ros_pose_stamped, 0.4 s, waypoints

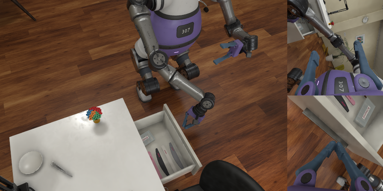R 610 -213 115, 4 -46 -89, -90 -40 17, 0. L 436 34 413, 1 -100 1, 0 1 100, 100. Camera 986 -669 1204, -50 25 -83, 42 91 2
right_pose: {position: {x: 0.6105, y: -0.2127, z: 0.1147}, orientation: {x: 0.825, y: -0.513, z: 0.141, w: 0.189}}
right_gripper: {position: 0.0000}
left_pose: {position: {x: 0.4360, y: 0.0342, z: 0.4132}, orientation: {x: 0.705, y: 0.003, z: 0.006, w: 0.709}}
left_gripper: {position: 0.1000}

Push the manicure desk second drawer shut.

right_pose: {position: {x: 0.6098, y: -0.2237, z: 0.1167}, orientation: {x: 0.824, y: -0.516, z: 0.142, w: 0.187}}
left_pose: {position: {x: 0.4352, y: 0.0336, z: 0.4130}, orientation: {x: 0.701, y: 0.008, z: 0.002, w: 0.713}}
